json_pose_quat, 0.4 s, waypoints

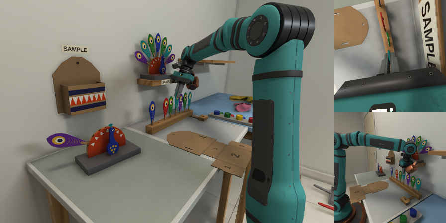R 603 -348 959, 9 34 -93, 99 1 10, 4. Camera 98 458 1150, 55 -78 -29, -81 -59 4
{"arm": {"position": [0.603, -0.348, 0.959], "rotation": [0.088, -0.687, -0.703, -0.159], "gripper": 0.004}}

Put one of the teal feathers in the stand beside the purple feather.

{"arm": {"position": [0.602, -0.348, 0.977], "rotation": [0.081, -0.685, -0.705, -0.165], "gripper": 0.000}}
